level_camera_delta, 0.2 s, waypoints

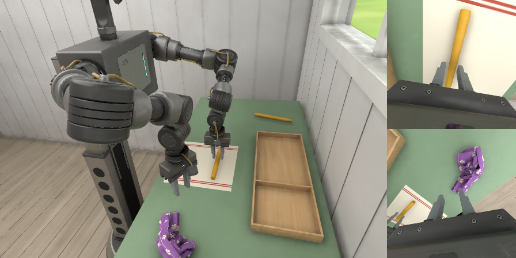R -78 555 544, 0 100 0, -71 0 -71, 36. L 64 699 875, 1 100 0, -96 1 28, 28. Base. Camera 746, -4 53 85, 100 7 0

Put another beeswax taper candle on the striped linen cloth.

R500500500 L530482532503517495500 B500500500
